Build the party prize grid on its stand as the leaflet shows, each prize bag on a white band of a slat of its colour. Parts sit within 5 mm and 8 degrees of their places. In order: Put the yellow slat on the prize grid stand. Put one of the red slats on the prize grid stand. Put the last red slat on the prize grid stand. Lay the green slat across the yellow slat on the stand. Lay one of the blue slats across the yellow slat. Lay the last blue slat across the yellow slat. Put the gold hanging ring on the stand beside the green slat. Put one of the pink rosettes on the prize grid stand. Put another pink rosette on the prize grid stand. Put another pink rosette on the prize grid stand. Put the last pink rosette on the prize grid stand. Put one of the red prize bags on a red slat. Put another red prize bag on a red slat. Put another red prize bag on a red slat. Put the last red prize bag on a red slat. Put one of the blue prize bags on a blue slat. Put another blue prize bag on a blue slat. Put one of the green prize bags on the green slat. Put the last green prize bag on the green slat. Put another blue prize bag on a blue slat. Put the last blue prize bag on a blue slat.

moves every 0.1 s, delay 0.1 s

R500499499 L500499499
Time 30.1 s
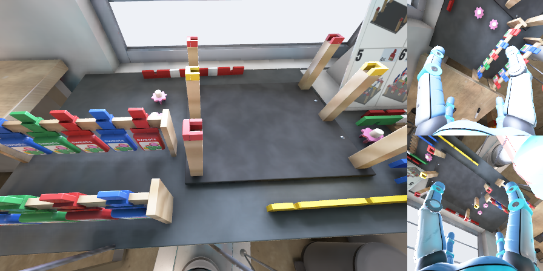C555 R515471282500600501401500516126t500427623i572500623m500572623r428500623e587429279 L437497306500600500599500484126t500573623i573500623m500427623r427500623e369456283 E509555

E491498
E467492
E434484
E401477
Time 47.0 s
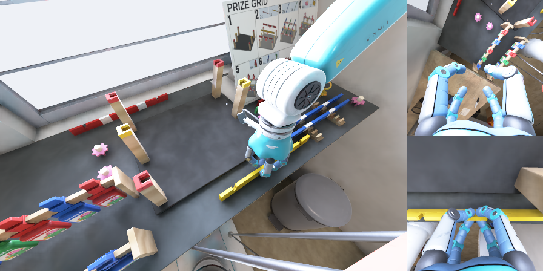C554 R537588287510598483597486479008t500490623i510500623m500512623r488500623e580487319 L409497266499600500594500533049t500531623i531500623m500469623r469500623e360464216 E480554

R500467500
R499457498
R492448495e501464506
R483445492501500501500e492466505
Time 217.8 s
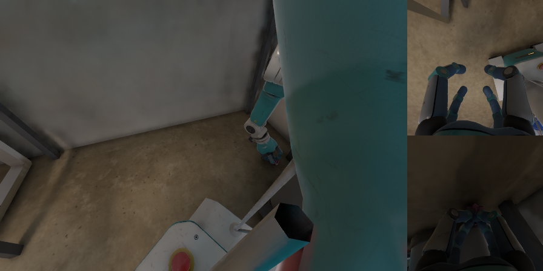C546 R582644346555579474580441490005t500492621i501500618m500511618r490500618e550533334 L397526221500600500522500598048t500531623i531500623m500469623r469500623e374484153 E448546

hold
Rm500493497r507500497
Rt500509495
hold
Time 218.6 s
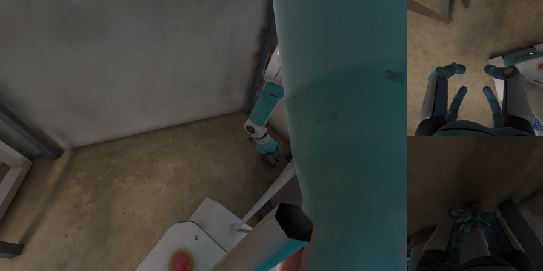C546 R582644346555579474580441490005t500492622i501500619m500511619r490500619e550533334 L397526221500600500522500598048t500531623i531500623m500469623r469500623e374483153 E448546

R498492501i491500494r508500496
R497489502m500492496
R495488502i490500494
R493488503t500511494
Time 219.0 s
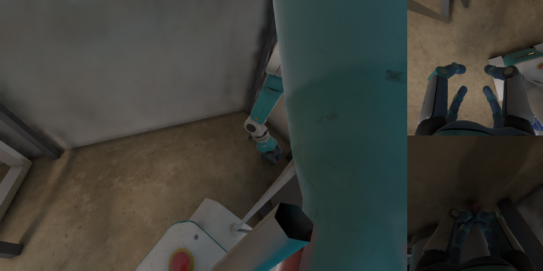C546 R581641346555580474581442490005t500492622i500500619m500510619r490500619e551529339 L397526221500600500522500598048t500531623i531500623m500469623r469500623e374483153 E448546

R493488503
R494490502
Ri490500493r509500496
R500498500
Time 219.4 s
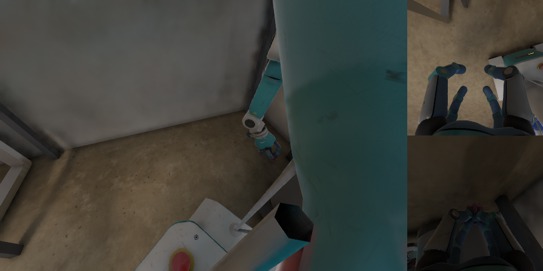C546 R579637347554580474581442490005t500492622i500500620m500510619r490500619e552524345 L397526221500600500522500598048t500531623i531500623m500469623r469500623e374484153 E448546

hold
Rr509500495
Rm500491496
R500499498500503499500
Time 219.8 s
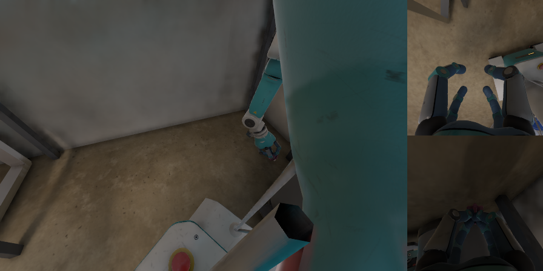C546 R579637347555580474581442490005t500492622i500500620m500510619r490500620e552523345 L397526221500600500522500598048t500531623i531500623m500469623r469500623e374484153 E448546

R498498495500507498500
R496498492499511498500
R494498489499515498500
R492498486499520497500
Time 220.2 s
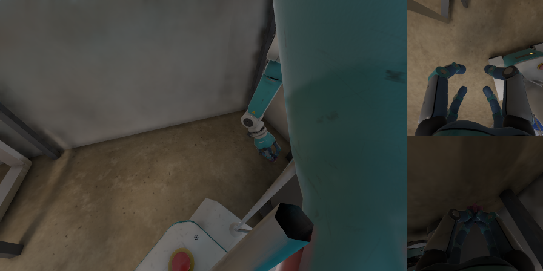C546 R577637345553578466577439481005t500492622i500500620m500510620r490500620e552524344 L397526221500600500522500598048t500531623i531500623m500469623r469500623e374483153 E448546

R488497483499525495500
R484496481498529495500
R479496479496533495500
R474495480495536495500
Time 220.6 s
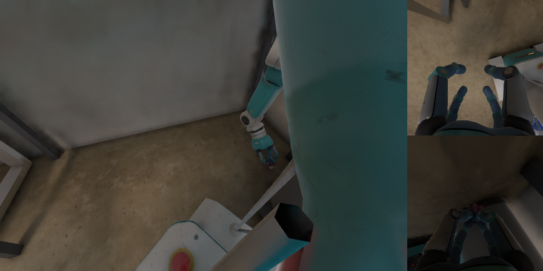C546 R571636337541574446560434455005t500492622i500500620m500510620r490500620e552527341 L397526221500600500522500598048t500531623i531500623m500469623r469500623e374483153 E448546

R470494483495536495500
R472494488495531496500
R471492489494530498500
R465489492494534499500
